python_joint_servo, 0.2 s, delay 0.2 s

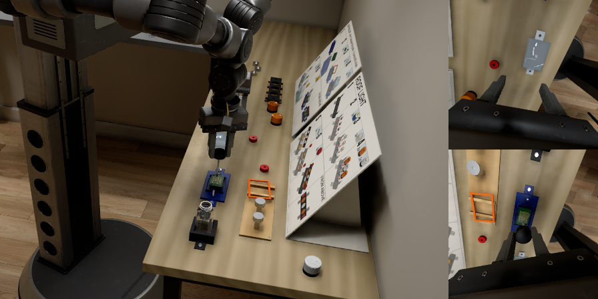R joints 97 5 -120 100 -60 3 -129, 473 -63 100, 0 0 -100, -73 -68 0, 32. L joints 94 20 -119 125 -65 -12 -57, 389 159 92, 1 0 -100, -93 -37 -1, 70. Torso joints 832. Base. Camera 887 -1008 773, -33 77 -54, 89 44 9
right.servo_j([1.698, 0.086, -2.092, 1.745, -1.050, 0.045, -2.255])
right.gripper.move(0.032)
left.servo_j([1.647, 0.343, -2.080, 2.176, -1.129, -0.211, -0.999])
left.gripper.move(0.070)
torso.move(0.832)
base.move(0.000, 0.000, 0.000)

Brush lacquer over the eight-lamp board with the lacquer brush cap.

right.servo_j([1.698, 0.101, -2.101, 1.714, -1.042, 0.054, -2.298])
right.gripper.move(0.024)
left.servo_j([1.647, 0.342, -2.080, 2.174, -1.129, -0.209, -1.000])
